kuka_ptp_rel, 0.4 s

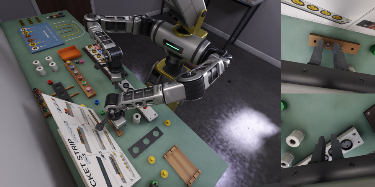R joints 93 43 -91 117 92 -90 112, 380 -141 98, 0 0 -100, -61 -79 0, 13. L joints 102 0 -125 60 119 -67 40, 531 9 31, 1 0 -100, -19 -98 -1, 22. Torso joints 391. Base. Camera 720 251 696, -51 -34 -79, -64 76 9

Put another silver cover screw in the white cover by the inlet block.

L: PTP_REL {A1 -0.18, A2 0.33, A3 0.17, A4 0.27, A5 -0.06, A6 0.40, A7 -0.05}
L: GRIP(0.5)
